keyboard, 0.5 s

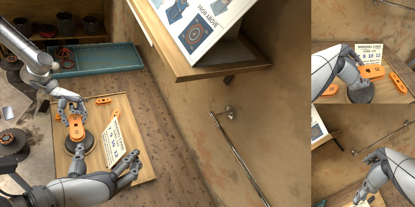R -30 425 201, 15 45 88, 99 -2 -16, 104, tips 9 -10 133, 25 112 135, 7 113 135, -11 113 131. L -191 706 445, 23 73 -65, -94 -1 -35, 25, tips 14 -23 134, 16 -78 135, 7 -49 68, -11 -46 60. Camera 1674, 14 76 63, 98 -18 0

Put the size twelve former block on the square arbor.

L> f25 w1 x15
